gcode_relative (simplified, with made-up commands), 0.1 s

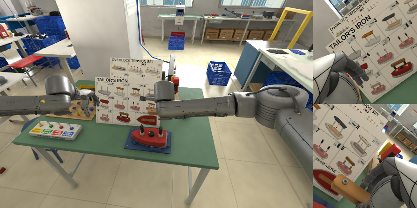R 671 63 189, 0 0 -100, 100 2 0, 22, tips 15 32 134, 26 70 135, 6 70 135, -11 47 60. L 629 423 201, 0 0 -100, -100 -1 0, 61, tips 12 -12 134, 26 -89 135, 7 -89 135, -11 -44 71. Base. Head 8 40. Camera 141 15 693, 75 10 -65, 14 -99 0

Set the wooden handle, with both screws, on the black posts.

T1 G91 G1 X-9.9 Y12.4 Z-1.0 A0.0 B0.0 C0.0 S7.9
T2 G91 G1 X0.0 Y0.0 Z0.0 A0.0 B0.0 C0.0 S61.4
